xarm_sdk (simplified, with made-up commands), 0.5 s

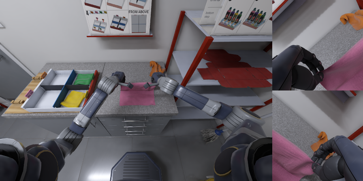R 584 -126 111, 30 3 -95, 95 10 30, 0, tips 16 42 122, 24 56 125, 7 57 124, -11 43 56, -22 42 51. L 584 95 116, 30 -4 -95, -94 14 -31, 0, tips 17 -42 122, 23 -56 125, 6 -53 123, -10 -43 56, -22 -42 51. Base. Head 0 52. Camera 109 0 635, 61 0 -79, 0 -100 0
right.set_servo_cartesian([583.7, -125.9, 110.8, 162.5, 0.3, 95.8])
right.set_gripper_position(0)
right.move_thumb(15.7, 42.2, 122.1)
right.move_index(23.5, 56.0, 124.6)
right.move_middle(6.6, 56.5, 124.4)
right.move_ring(-10.5, 42.9, 56.2)
right.move_little(-22.1, 42.0, 51.4)
left.set_servo_cartesian([583.9, 95.0, 115.7, -162.1, 0.1, -98.1])
left.set_gripper_position(0)
left.move_thumb(16.5, -42.2, 122.2)
left.move_index(23.2, -56.0, 124.6)
left.move_middle(5.7, -52.8, 123.3)
left.move_ring(-10.3, -42.9, 56.0)
left.move_little(-22.3, -42.1, 51.2)
base.move(0.0, 0.0, 0.0)
head.move(0.0, 52.0)

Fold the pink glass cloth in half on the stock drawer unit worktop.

right.set_servo_cartesian([533.6, -125.7, 91.7, 158.1, 0.4, 96.9])
right.move_thumb(17.4, 54.4, 117.2)
right.move_index(22.1, 48.5, 121.8)
right.move_middle(6.1, 49.1, 120.5)
right.move_ring(-10.7, 43.1, 55.9)
right.move_little(-21.7, 42.0, 51.4)
left.set_servo_cartesian([534.3, 96.7, 96.9, -157.5, 0.1, -99.3])
left.move_thumb(17.4, -56.0, 116.4)
left.move_index(21.9, -48.7, 122.2)
left.move_middle(5.5, -47.5, 120.6)
left.move_ring(-10.8, -43.3, 56.3)
left.move_little(-22.0, -42.2, 51.3)
base.move(-0.1, -0.1, 0.0)
